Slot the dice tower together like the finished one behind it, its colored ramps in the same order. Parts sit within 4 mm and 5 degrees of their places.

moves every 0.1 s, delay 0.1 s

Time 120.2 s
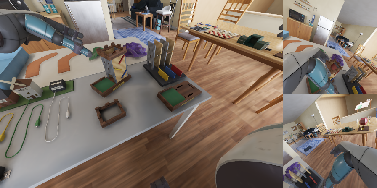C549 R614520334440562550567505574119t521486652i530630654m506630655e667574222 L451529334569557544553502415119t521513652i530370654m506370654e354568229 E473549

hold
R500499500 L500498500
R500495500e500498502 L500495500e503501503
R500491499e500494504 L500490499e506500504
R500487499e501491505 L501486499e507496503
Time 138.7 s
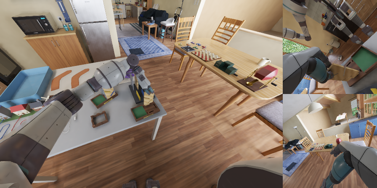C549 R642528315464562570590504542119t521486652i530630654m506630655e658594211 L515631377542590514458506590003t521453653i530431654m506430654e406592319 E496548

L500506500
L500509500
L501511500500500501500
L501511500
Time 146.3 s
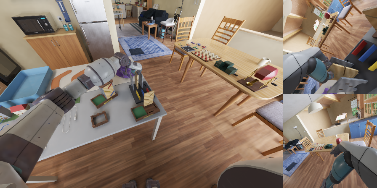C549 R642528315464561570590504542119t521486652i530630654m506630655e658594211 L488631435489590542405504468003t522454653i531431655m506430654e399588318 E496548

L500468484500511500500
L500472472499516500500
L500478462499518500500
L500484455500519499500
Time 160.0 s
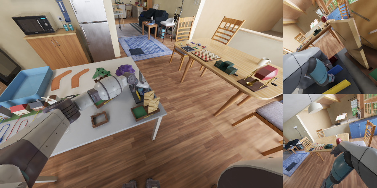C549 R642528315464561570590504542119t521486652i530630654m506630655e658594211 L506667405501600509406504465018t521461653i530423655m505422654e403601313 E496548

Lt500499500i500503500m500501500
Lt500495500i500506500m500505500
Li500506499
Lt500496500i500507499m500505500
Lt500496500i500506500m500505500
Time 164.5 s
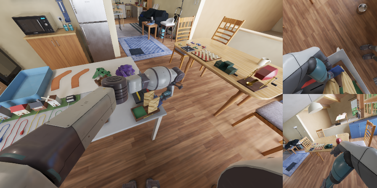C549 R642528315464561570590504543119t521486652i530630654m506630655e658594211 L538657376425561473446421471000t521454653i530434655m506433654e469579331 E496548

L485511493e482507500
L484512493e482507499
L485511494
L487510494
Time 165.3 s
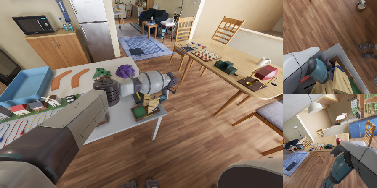C549 R642528315464561570590504543119t521486652i530630654m506630655e658594211 L529664371425561473446421471000t521453653i530434655m506433654e458584331 E496548

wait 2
Lt502486496i500508497m500504498
Lt501495499i500503499m500501499
Lt500501500i500499500m500499500
hold
Li500499500m500499500
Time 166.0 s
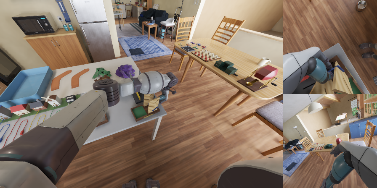C549 R642528315464562570590504542119t521486652i530630654m506630655e658594211 L529664371425561473446421471002t521455653i530433655m506432654e457584331 E496548

Lt500500499i500499500m500499500
Lt500502500i500497500m500497500
Lt500507500i500491500m500493500
Lt500508500i500491500m500493500
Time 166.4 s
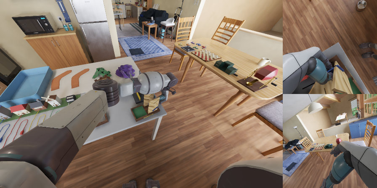C549 R642528315464561570590504542119t521486652i530630654m506630655e658594211 L528664371425561473446421471005t521456653i530432655m506430654e457584331 E496548

Lt500504500
hold
Lt500499500m500499500
L501499501
L507495503
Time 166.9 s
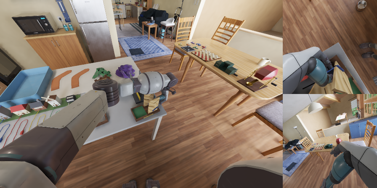C549 R642528315464561570590504542119t521486652i530630654m506630655e658594211 L528664371425561473446421471019t521462653i530423655m506423654e457584331 E496548

L513489506500500499500
L519484510501501498500
L522482514503501496500
L518484523506502491500
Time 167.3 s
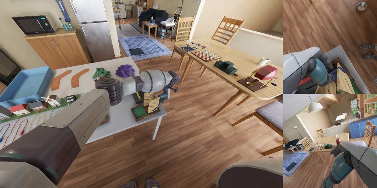C549 R642528315464562570590504542119t521486652i530630654m506630655e658594211 L533660374426562473445422471019t521462653i530423655m505423654e462582331 E496548

L511486532508503487500
L498490538509504484500e475493505
L487493538509504483500e463497504
L475496533509503483500e448503502
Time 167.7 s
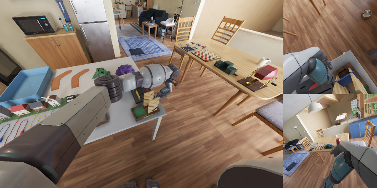C549 R642528315464561570590504543119t521486652i530630654m506630655e658594211 L539655385435573481434433467019t521462653i530423655m505423654e459578333 E496548

L467497526509503483500
L457496518510504483500
L451494511510504483500
L445496503509503484500
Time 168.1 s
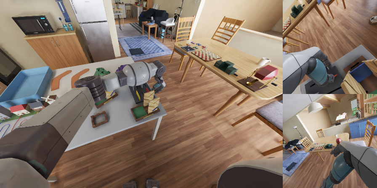C549 R642528314464561570590504543119t521486652i530630654m506630655e658594211 L527653399457590497417459463019t521462653i530423655m505423654e434581332 E496548

L442498498509503484500e418514470
L444502495509504484500e423513464
L449506494508504485500
L461509496507503487500
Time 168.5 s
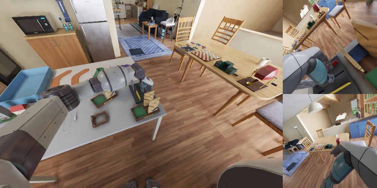C549 R642528315464561570590504543119t521486652i530630654m506630655e658594211 L505652400479597512408485464019t521462653i530423655m505423654e402586320 E496548

L472511498506502490500
L484510500504501493500
L490508501502501495500
L496505501
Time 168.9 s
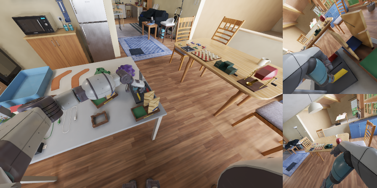C549 R642528315464561570590504543119t521486652i530630654m506630655e658594211 L493656400495598521406502466019t521462653i530423655m505423654e386592309 E496548

hold
hold
hold
L500507499
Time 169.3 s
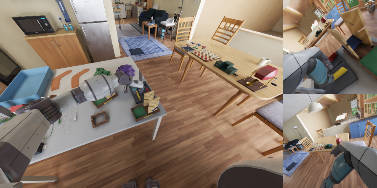C549 R642528315464561570590504542119t521486652i530630654m506630655e658594211 L492657400497598522406504467019t521462653i530423655m505423654e385593307 E496548

L500514499501499500500
L500519499
L500518500
L500516500
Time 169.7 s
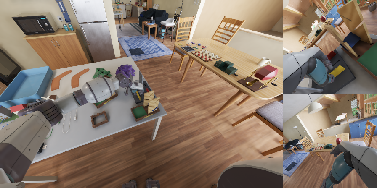C549 R642528315464562570590504542119t521486652i530630654m506630655e658594211 L492663400497597522406505466019t521462653i530423655m505423654e386595306 E496548

L500513500
L500506500
hold
L500500500
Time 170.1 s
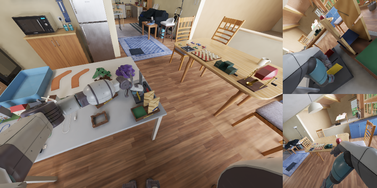C549 R642528315464561570590504542119t521486652i530630654m506630655e658594211 L492667400497597522406505466019t521462653i530423655m505423654e387598305 E496548

hold
Lt500499500i500502500m500501500
L501500500t500496500i500505500m500504500
Li500505500
Lt500496500i500506499m500504500
Lt500496500i500506499m500505500
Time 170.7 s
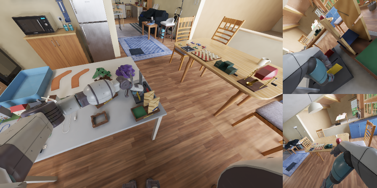C549 R642528315464562570590504542119t521486652i530630654m506630655e658594211 L492668400497597522406505466012t521459653i530426655m506426654e387598306 E496548

Li500505500
Lt500497500m500505500
Lt500496500i500499500m500505500
Lt500499500m500505500
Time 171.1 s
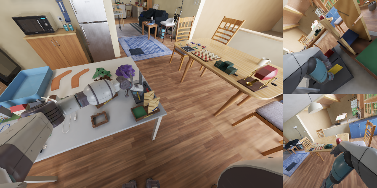C549 R642528315464562570590504542119t521486652i530630654m506630655e658594211 L492668400497597522406505466003t521455653i530432655m505431654e387598306 E496548

Lt501495498i500505498m500501499
Lt502488495i500510497m501503497
Lt502482494i499513496m501505497
L500499500m501505497
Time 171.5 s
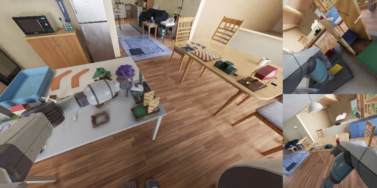C549 R642528315464562570590504542119t521486652i530630654m506630655e658594211 L492668400497597522406505466001t522454652i530433654m506432654e387598306 E496548

L500491500
L499483500
L498478498501500498500e491489500
L497479494501500496500
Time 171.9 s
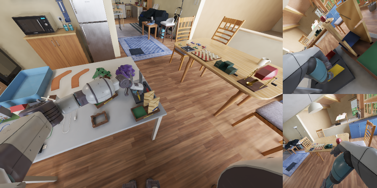C549 R642528315464561570590504542119t521486652i530630654m506630655e658594211 L493664400497597522406505466000t521453653i529433654m506432654e386596306 E496548

L494481482503499491500
L492484469505499487500
L490485460507499484500
L492483458507499482500
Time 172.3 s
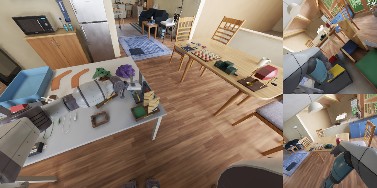C549 R642528315464561570590504543119t521486652i530630654m506630655e658594211 L490655391510595528408520466000t521453653i529433654m506432654e376596298 E496548

L495485459507498482500
L499486463508498482500
L502489466508499482500
L503490470507499482500
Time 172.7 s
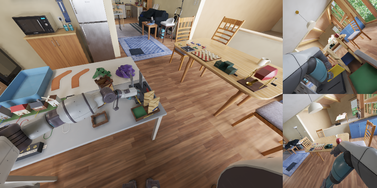C549 R642528315464561570590504543119t521486652i530630654m506630655e658595211 L490648375533586539418547467000t521453653i529433654m506432654e363601279 E496548

L505491474507499482500
L506493476508499482500
L507494479507498483500e488485499
L507495482506498484500e494492500
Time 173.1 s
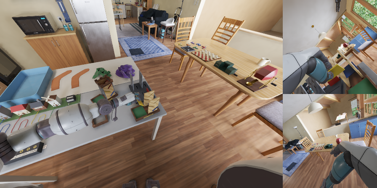C549 R642528315464561570590504543119t521486652i530630654m506630655e658594211 L493643364552570549433569472000t521453653i529433654m506432654e356600269 E496548

L508497483506499486500
L507494487506500489500
L507497490503500492500
L505498493502500494500
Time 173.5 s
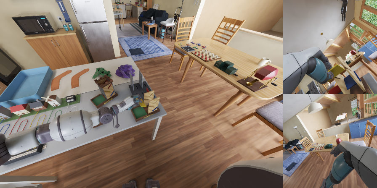C549 R642528315464561570590504543119t521486652i530630654m506630655e658594211 L495640358562556554447581477000t521453653i529433654m506432654e355599267 E496548

L503500496
hold
hold
hold
L503501502499501500500
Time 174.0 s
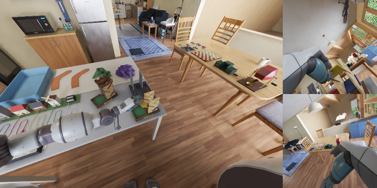C549 R642528315464562570590504542119t521486652i530630654m506630655e658594211 L497640356565552555451584478000t521453653i529433654m506432654e355600267 E496548

L506502504498501499500
L508503505498501499500
L508505504498501500500
L509505504
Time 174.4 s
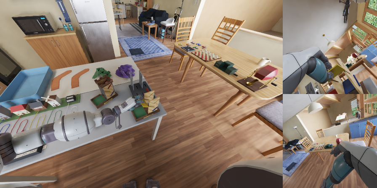C549 R642528315464562570590504542119t521486652i530630654m506630655e658594211 L500641358566553553451584477000t521453653i529433654m506432654e357600269 E496548

L509507504
L510509506
L513510507
L515512507
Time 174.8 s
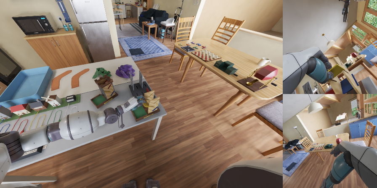C549 R642528315464561570590504542119t521486652i530630654m506630655e658594211 L504644360567553552451584476000t521453653i529433654m506432654e361603272 E496548

L516513508
L515512507
L513510506
L511509505
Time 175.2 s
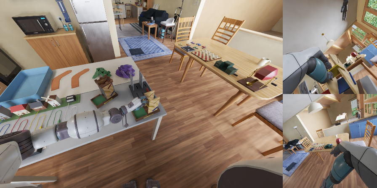C549 R642528315464562570590504542119t521486652i530630654m506630655e658594211 L509648362567553552451584476000t521453653i529433654m506432654e366608275 E496548

L509508504e508503507
Le505501506
Li500512495m500504498
L501502501
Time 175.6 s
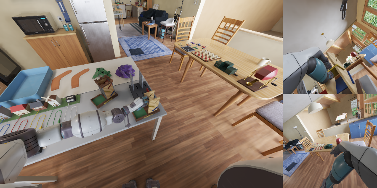C549 R642528315464562570590504542119t521486652i530630654m506630655e658594211 L512650364567553552451584477000t521453653i529433654m506432654e369609277 E496548

hold
Lt502488496i500509497m500503499
Lt501496499i500503499m500501500
Lt500501500i499500500m500499500
Li500499500
Lt500501500m500499500
Lt500501500i500499500m500499500
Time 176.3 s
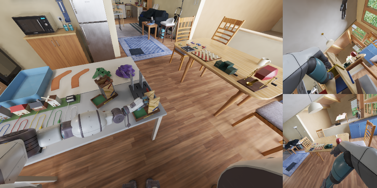C549 R642528314464562570590504542119t521486652i530630654m506630655e658594211 L512651364567553552451584476003t521454653i529432655m506431654e369609277 E496548

Lt500503500i500497500m500497500
Lt500507500i500490500m500493500
Lt500506500i500492499
hold
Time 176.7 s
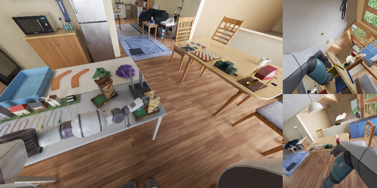C549 R642528314464561570590504542119t521486652i530630654m506630655e658594211 L512651364566553552451584476013t521459653i529425655m506426654e369609277 E496548

L499499499t501501500i500499500
L493495496
L486490493
L480485492499500501500
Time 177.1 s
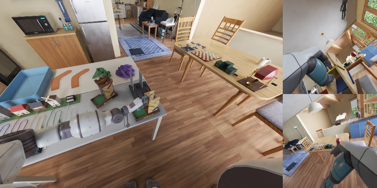C549 R642528314464561570590504543119t521486652i530630654m506630655e658594211 L510649363566553552451584476018t521461653i529422654m506423654e368609276 E496548

L475484493498501503500
L470487502496502508500
L469492514493502512500
L475498524492503514500
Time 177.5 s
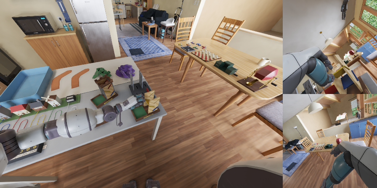C549 R642527314464561570590504543119t521486652i530630654m506630655e658594211 L500644361564559550446580475018t522461653i529423655m506423654e359600273 E496548

L482503529492503514500
L491505532492503514500
L499507531492502513500
L505506531493502513500
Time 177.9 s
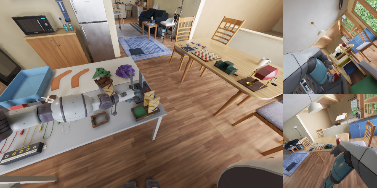C549 R642528315464562570590504542119t521486652i530630654m506630655e658594211 L492646374551577539429563468018t522461653i529423654m506423654e356582285 E496548

L511507530493502513500
L517505531493502513500
L521507530493502513500
L523505529494502512500
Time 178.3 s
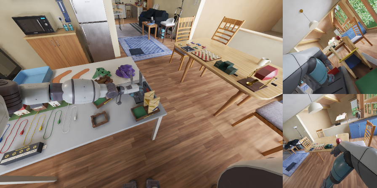C549 R642527314464562570590504542119t521486652i530630654m506630655e659594211 L497650386537588529418545465018t522461653i529423654m506423654e368563306 E496548

L524504526494502512500e560443548
L524503525494501512500e569442543
L523504523494501511500e576445536
L523503522495501510500e580450529
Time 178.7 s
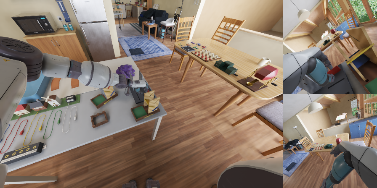C549 R642528314464562570590504542119t521486652i530630654m506630655e658594211 L505652396524595521412530464018t522461653i529423654m506423654e393539327 E496548

L521505520495502510500e581459522
L519505517496501509500e567475514
L516504515496501508500e546490508
L514505512496501507500e532501505
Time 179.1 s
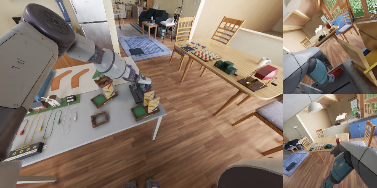C549 R642528315464562570590504542119t521486652i530630654m506630655e658594211 L513654406510599513407514465018t522461653i529423654m506423654e425523337 E496548

L511507509497500506500e523507504
L510504509498500505500e517506502
L506503506e510505501
L503503501e504503501
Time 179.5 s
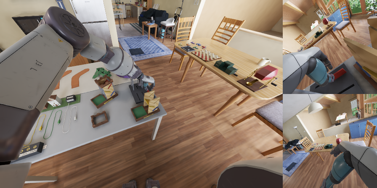C549 R642528315464562570590504542119t521486652i530630654m506630655e658594211 L518656410502600509406506465018t522461653i529423654m506423654e437524339 E496548

Le499499500
hold
hold
hold
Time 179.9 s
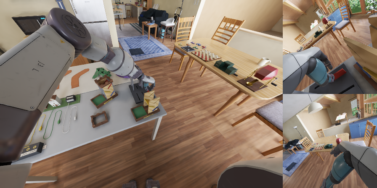C549 R642528315464562570590504542119t521486652i530630654m506630655e658594211 L518657410502600509406505465018t522461653i529423654m506423654e438525339 E496548

hold
L500500500
hold
hold
L500500500
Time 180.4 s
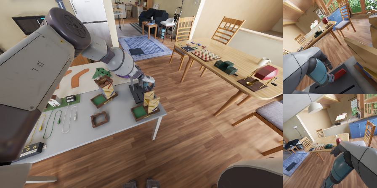C549 R642528315464562570590504542119t521486652i530630654m506630655e658594211 L518656410502600509406505465018t522461653i529423654m506423654e438525339 E496548

hold
L500502500
L500508500500500501500e499509501
L500515500e497516501
L500520501e496521501
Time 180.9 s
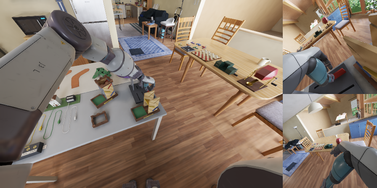C549 R642528315464561570590504542119t521486652i530630654m506630655e658594211 L518658410501600509406504465018t522461653i529423654m506423654e437526339 E496548

L500519501e496520501
L500515500e498516501
L500509500e499509500
L500505499e500505500
